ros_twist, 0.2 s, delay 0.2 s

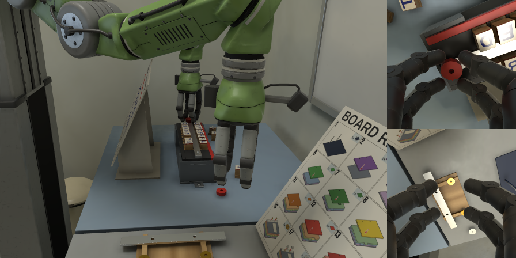R 377 -442 192, 0 0 -100, -34 -94 0, 28, tips 18 -22 147, 18 21 147, -18 22 147, -18 -22 147. L 360 113 95, 0 0 -100, -40 -91 0, 13, tips 18 15 146, 18 -14 146, -18 -15 147, -18 14 146. Base. Camera 259 -884 434, 11 93 -36, 99 -11 2

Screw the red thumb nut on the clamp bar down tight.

right_twist: {linear: {x: 0.000, y: 0.000, z: 0.000}, angular: {x: 0.00, y: 0.00, z: 0.00}}
right_gripper: {position: 0.028}
right_thumb: {thumb_x: 0.000, thumb_y: 0.000, thumb_z: 0.000}
right_index: {index_x: 0.000, index_y: 0.000, index_z: 0.000}
right_middle: {middle_x: 0.000, middle_y: 0.000, middle_z: 0.000}
right_ring: {ring_x: 0.000, ring_y: 0.000, ring_z: 0.000}
left_twist: {linear: {x: 0.001, y: -0.001, z: -0.006}, angular: {x: 0.00, y: -0.01, z: 1.50}}
left_gripper: {position: 0.013}
left_thumb: {thumb_x: 0.000, thumb_y: 0.000, thumb_z: 0.000}
left_index: {index_x: 0.000, index_y: 0.000, index_z: 0.000}
left_middle: {middle_x: 0.000, middle_y: 0.000, middle_z: 0.000}
left_ring: {ring_x: 0.000, ring_y: 0.000, ring_z: 0.000}
cmd_vel: {linear: {x: 0.000, y: 0.000}, angular: {z: 0.00}}
